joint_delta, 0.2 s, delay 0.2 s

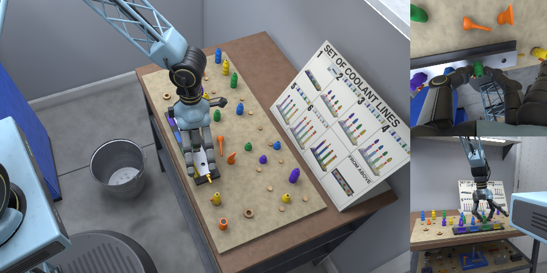R joints -53 55 -56 122 62 43 68, 580 50 80, -4 -12 -99, -36 -92 13, 15, tips 0 -20 175, 30 126 156, 0 18 177, -30 125 156. Torso joints 581. Base. Camera 298 -450 957, 30 47 -83, 84 -54 0

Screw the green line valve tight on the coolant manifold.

R498556446470531619863485t500526488i500500500m500460478r500500500 B500500500
